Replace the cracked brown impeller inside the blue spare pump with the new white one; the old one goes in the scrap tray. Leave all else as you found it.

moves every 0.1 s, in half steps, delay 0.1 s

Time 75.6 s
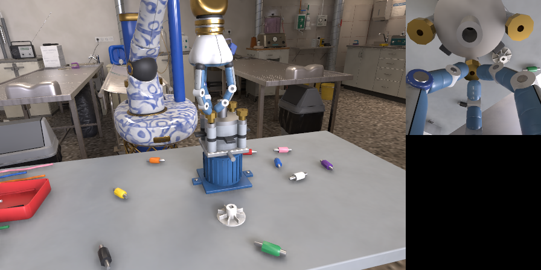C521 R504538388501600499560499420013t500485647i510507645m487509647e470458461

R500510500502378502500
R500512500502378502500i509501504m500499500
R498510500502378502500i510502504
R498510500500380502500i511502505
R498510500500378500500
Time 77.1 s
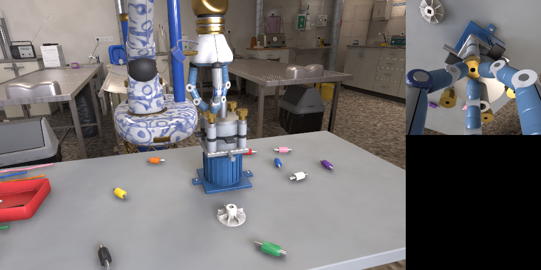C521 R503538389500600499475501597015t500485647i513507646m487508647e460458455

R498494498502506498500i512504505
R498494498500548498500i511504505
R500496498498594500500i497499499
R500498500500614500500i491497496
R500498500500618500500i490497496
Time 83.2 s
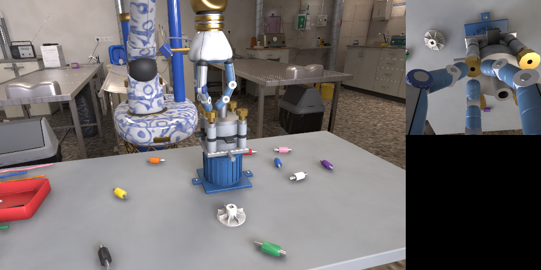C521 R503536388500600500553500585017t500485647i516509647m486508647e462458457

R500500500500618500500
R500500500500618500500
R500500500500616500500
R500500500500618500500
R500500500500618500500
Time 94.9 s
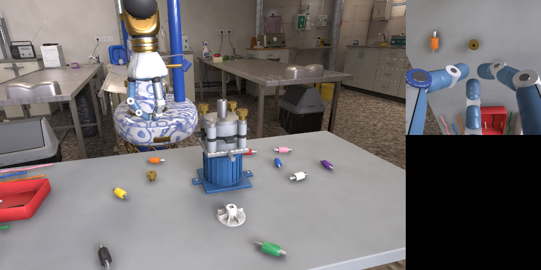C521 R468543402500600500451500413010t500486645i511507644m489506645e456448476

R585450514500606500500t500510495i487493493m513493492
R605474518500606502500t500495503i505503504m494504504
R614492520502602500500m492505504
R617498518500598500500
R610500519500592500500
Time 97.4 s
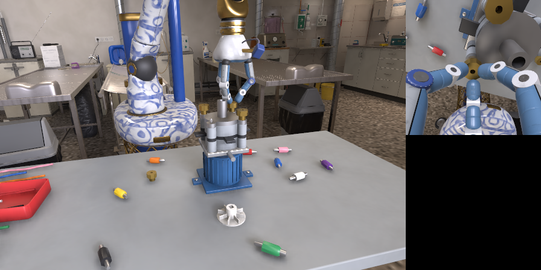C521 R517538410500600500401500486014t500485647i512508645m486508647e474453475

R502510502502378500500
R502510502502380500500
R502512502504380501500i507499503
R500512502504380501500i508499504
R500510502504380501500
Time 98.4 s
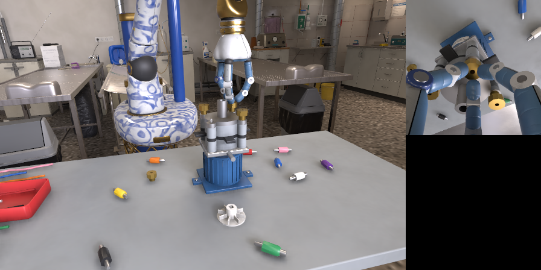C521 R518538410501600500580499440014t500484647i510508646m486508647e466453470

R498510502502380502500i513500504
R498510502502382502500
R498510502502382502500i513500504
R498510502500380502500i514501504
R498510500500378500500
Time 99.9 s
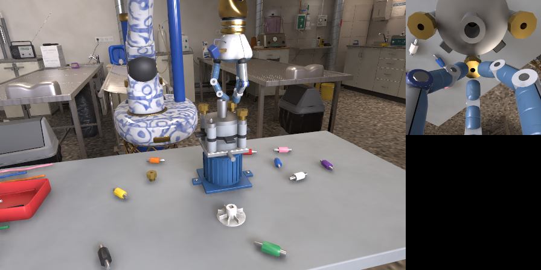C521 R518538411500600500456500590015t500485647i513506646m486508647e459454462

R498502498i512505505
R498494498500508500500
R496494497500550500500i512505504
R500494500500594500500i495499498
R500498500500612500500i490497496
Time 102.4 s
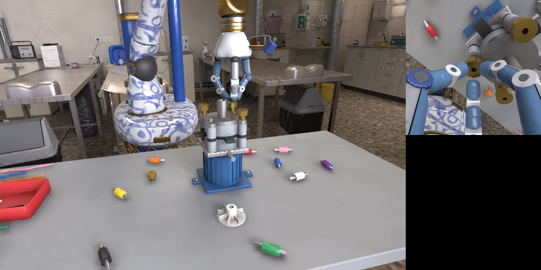C521 R518537410500600500409500459016t500484647i514508647m486508647e472453474

R500518500500514500500
R500512500500452500500
R500508502500404500500
R500508502502384500500
R500508502502380500500i501499501
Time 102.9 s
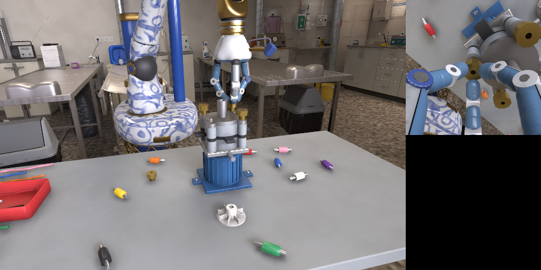C521 R518538410500600500431500427015t500484647i513509646m486508647e471453473

R500508502502380500500i501498501m501500500
R500508502502380500500
R500508502502378500500
R500508502502378500500i502497502
R500508502502378500500
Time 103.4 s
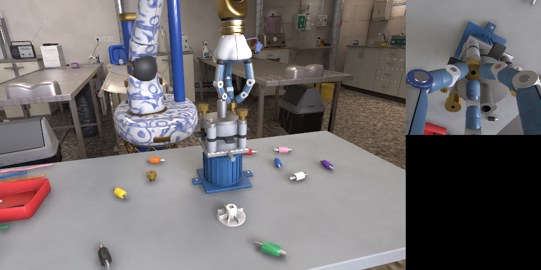C521 R518538410501600499525499403015t500484647i512509646m486508647e469453471

R500508502502380502500i503497502
R500508502502380502500
R498508502502380502500t500500499
R498508502502380502500i505497501
R498508502502378500500t500501499
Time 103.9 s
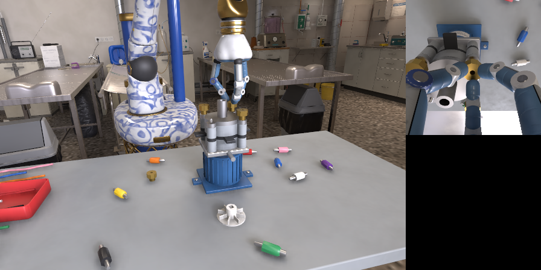C521 R518538410500600500600500491014t500484646i511508646m486508647e465453468

R498508500502378500500m502501499
R498508500500378502500t500500501i505498502m502501500
R498506500500378502500i505499502
R498506500502378500500i505499502
R498508500502378500500
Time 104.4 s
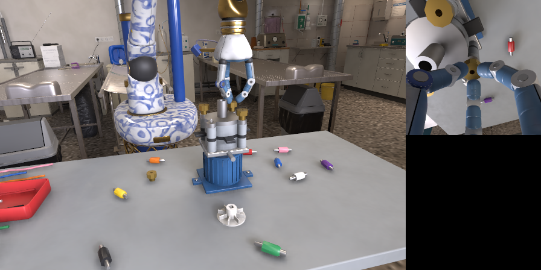C521 R518538410500600500550500587014t500485647i513507646m487508647e462453465

R500508500500380500500i505500502
R500508500500382500500
R500508500500388500500
R500508500500428500500m499500500
Ri505501502
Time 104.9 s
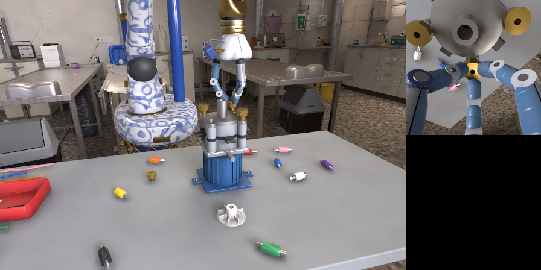C521 R517538410500600500460500592014t500485647i513506646m488508646e459454462

hold
hold
R500498498i505502503m499499500
R500490498502506498500
R500490500500548498500i500501501
R500494502500594500500i497500498
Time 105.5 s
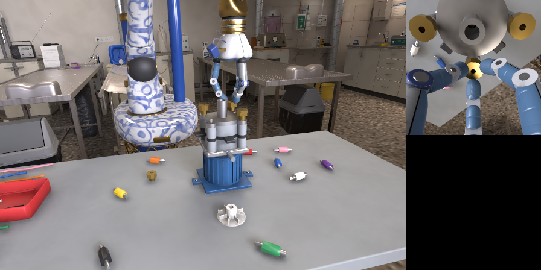C521 R518537410500600500458500591017t500484647i518508649m487507646e458454462

R502498500500614502500i496500498
R500500498500616502500
R500500500500618500500
R500498502498618500500
R500500500498616500500
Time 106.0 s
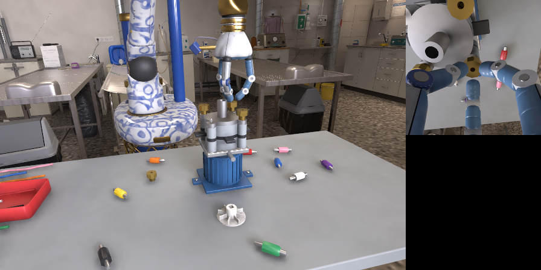C521 R518537410500600501555500583016t500484647i514508647m487507646e461453465

R500500500500620500500
R500500500500620500500
R500498500500618502500
R500500500500618500500
R498500500500618500500
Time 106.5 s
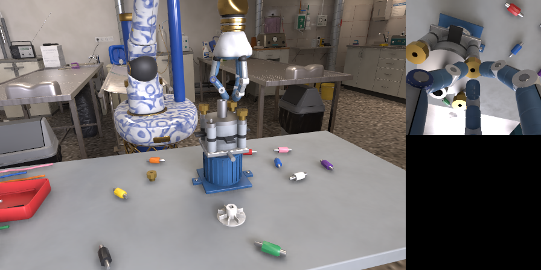C521 R518537410500600500597500476016t500484647i514508647m487507646e465453469

R498500500500618500500
R500500500500620500500
R500500500500618500500
R500500500500618500500
R500500500500618502500
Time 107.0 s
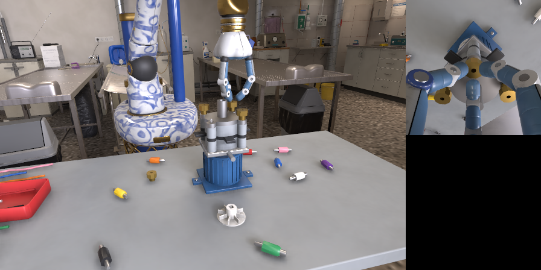C521 R518537410500600500531500405016t500484647i514508647m487507646e467453470

R500500500500616502500e518502514
R500500500498618500500
R500498502498618500500
R498498500500618500500
R500502500500610502500
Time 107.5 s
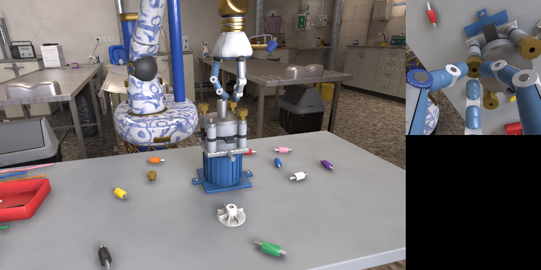C521 R518537410500600500427500431016t500484647i514508647m487507646e471453474

R500510500500568502500
R500516500500516500500
R500512500500454500500
R500508502500404500500i500499500m500501500
R500508500500382498500
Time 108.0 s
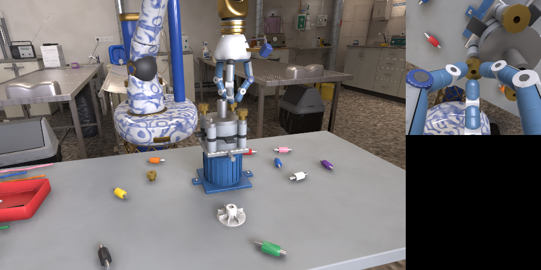C521 R518538410500600500411500455015t500484647i513509646m486506646e472453473

R500506500502378498500t500500499m501502501
R500506500502378500500m501502501
R502506500500378500500m501503501
R502508502500378500500i500498500
R502508502502378500500t500502499i497497499m504500499
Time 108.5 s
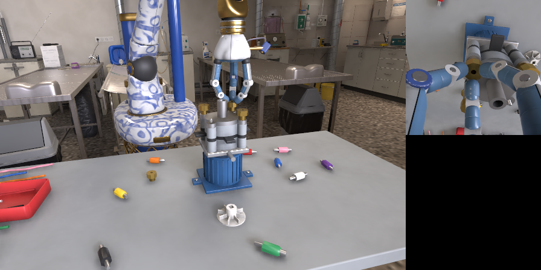C521 R517538410500600499503499400015t500484646i513509646m486507646e468453471

R502508500504380501500t500506498i492494496m509496496
R502508502502378500500t500510496i487491493m514493493
R500506502502378500500t500509496i486491492m515494492
R499506504502380500500t500507496i488492493m514495493
R500506502502380500500t500505497i490493494m512496494
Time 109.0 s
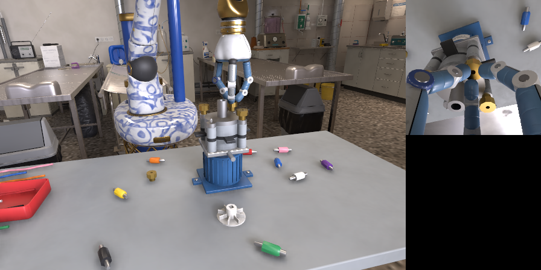C521 R518538410500600499591500460012t500488645i512508646m486505646e465453468

R500506502502380500500t500504498i492494495m510497495
R500506502502378500500i492494496m510497496
R498506502502380500500i491494495m511497495
R498506502502378500500t500505498i490493495m512496495
R498506502502378500500
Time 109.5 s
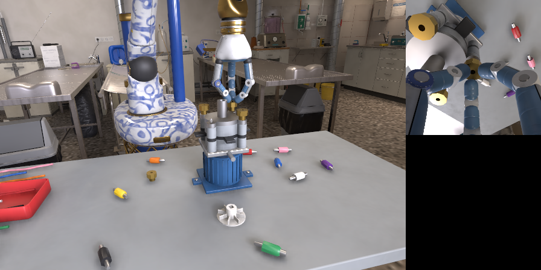C521 R518538410501600500583500556012t500487645i513508646m486505646e462453466

R500506502500380500500i490494495m511497495
R500506500500380500500i491494495
R500506500502380502500t500504498i492495496m509498496
R500506500502386500500t500503498i493496496
R500506500500428500500t500503499i494496497m508499497
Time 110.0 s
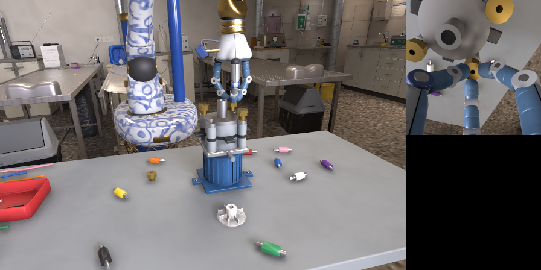C521 R518538410500600500476500597012t500487645i513508646m487505646e458454461

Rm507499497
R500506498500494500500t500504498i492495496m509498496
hold
Ri493496497m508498497
R500504500t500503499
R500496500t500501499i495497497m505500498
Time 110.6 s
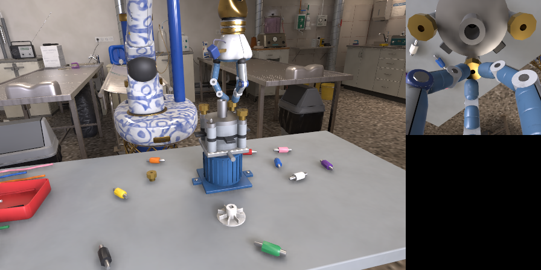C521 R518538410500600500456500590012t500487645i513508646m487505646e458454461

R500488500500508500500t500498501i500500499m501502500
R500488498500548500500t500495501i502501500m498504501
R500494500500594500500t500497501i502501501m499502501
R500500500500614500500t500499501m499501501
R500500500500616500500i500500501
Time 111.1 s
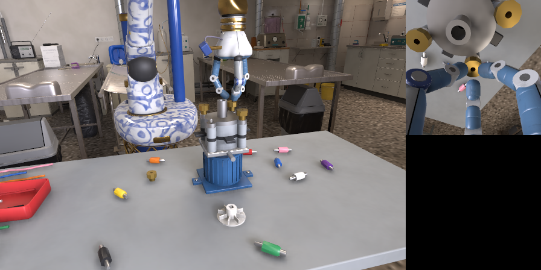C521 R518537410500600500502500600016t500483646i514508646m487508646e460454463

R500498500500620502500
R500500500500620502500
R500500500498618500500
R500500500498618500500
R500498500500618500500
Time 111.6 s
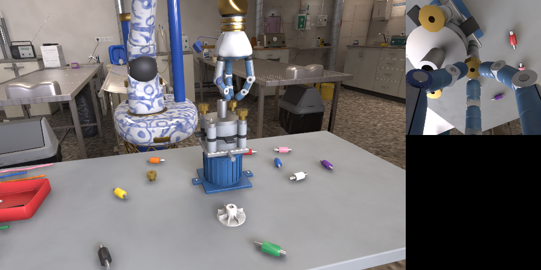C521 R518537410500600500586500551015t500484647i514508647m487508646e462453466

R500500500500618500500
R498500500500618502500
R498500500500618500500
R500500500500620500500
R500500500500618500500
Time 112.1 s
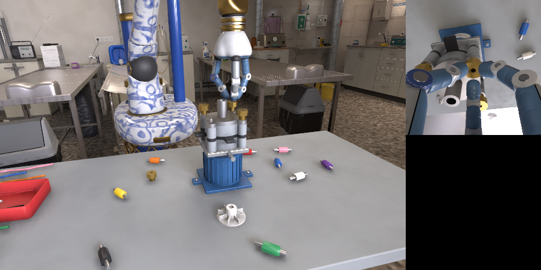C521 R518537410500600500583500445015t500484647i514508647m487508646e465453469

R500500500500618500500
R500500500500618500500
R500500500500618502500
R500500500500620502500
R500500500498616500500
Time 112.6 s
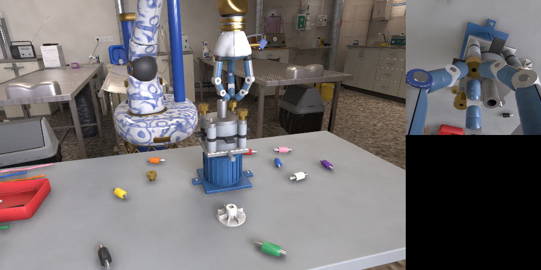C521 R518537410500600501485501401015t500484647i514508647m487508646e468453471

R498498500498616500500
R500498502500620500500
R500502500500610500500e518502514
R500510500500568502500
R500518500500516502500
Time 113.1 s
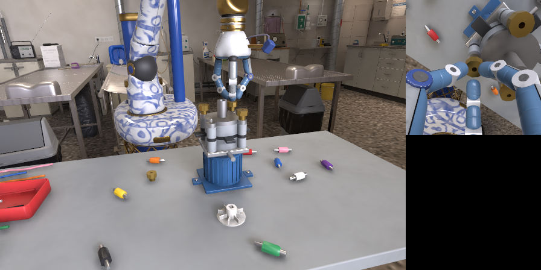C521 R518537410500600501404500473015t500484647i514508647m487508646e472453474

R498514500500454500500
R500508502500406500500
R500508500500384500500
R500508500502378498500m500502501
R500508500502378500500t500501500
